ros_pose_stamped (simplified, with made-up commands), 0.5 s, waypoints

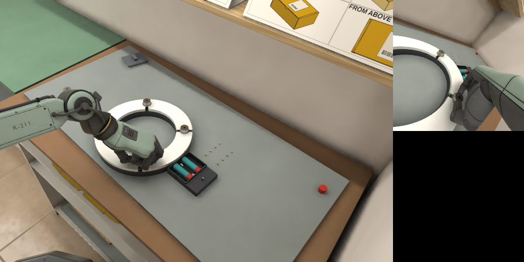R 482 -89 808, 1 0 -100, 69 -73 0, 9, tips 22 36 129, 24 74 130, 8 54 76, -13 52 67. Base. Camera 168 -549 1510, 53 45 -72, 68 -73 5
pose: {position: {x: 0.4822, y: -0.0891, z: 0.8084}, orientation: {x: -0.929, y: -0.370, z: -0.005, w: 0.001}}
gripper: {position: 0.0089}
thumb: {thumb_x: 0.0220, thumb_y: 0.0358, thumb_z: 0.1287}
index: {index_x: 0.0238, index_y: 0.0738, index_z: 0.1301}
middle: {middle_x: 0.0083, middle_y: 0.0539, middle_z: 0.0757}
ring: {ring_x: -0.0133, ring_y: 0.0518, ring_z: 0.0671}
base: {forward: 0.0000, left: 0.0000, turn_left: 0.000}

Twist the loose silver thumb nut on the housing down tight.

pose: {position: {x: 0.4809, y: -0.0876, z: 0.8084}, orientation: {x: -0.998, y: -0.063, z: 0.000, w: 0.001}}
gripper: {position: 0.0000}
thumb: {thumb_x: 0.0233, thumb_y: 0.0454, thumb_z: 0.1249}
index: {index_x: 0.0255, index_y: 0.0646, index_z: 0.1256}
middle: {middle_x: 0.0083, middle_y: 0.0536, middle_z: 0.0764}
ring: {ring_x: -0.0133, ring_y: 0.0519, ring_z: 0.0670}
base: {forward: 0.0002, left: 0.0000, turn_left: -0.001}
